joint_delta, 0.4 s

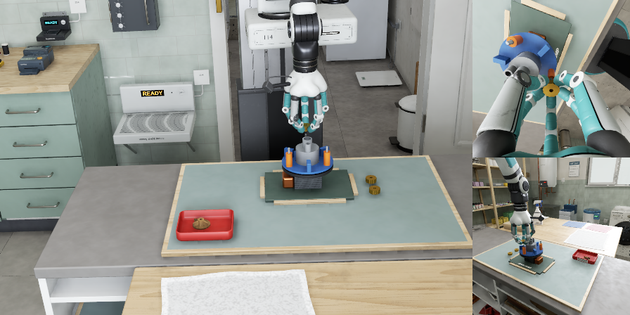R joints -1 29 117 0 34 -138, 522 12 164, 0 0 -100, -76 65 0, 22, tips 0 -20 146, 19 -6 147, 11 15 146, -11 15 146, -18 -5 147. Torso joints 834. Base. Camera 2062 -191 849, -90 1 -44, 4 100 -6

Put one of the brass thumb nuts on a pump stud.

R499514498500488501485t500508496i488504494m494490494r506491495l512503494 B500500500
